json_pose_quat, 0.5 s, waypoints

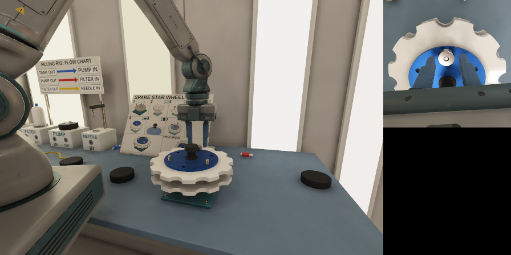R 290 -375 994, 0 0 -100, -31 -95 0, 37. Base. Camera -269 -328 1172, 97 -5 -23, -6 -100 -2
{"arm": {"position": [0.290, -0.375, 0.994], "rotation": [0.001, -0.987, 0.159, 0.001], "gripper": 0.037}, "base": [0.000, 0.000, 0.000]}

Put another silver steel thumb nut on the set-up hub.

{"arm": {"position": [0.331, -0.359, 1.040], "rotation": [-0.001, -0.984, -0.175, 0.000], "gripper": 0.043}}
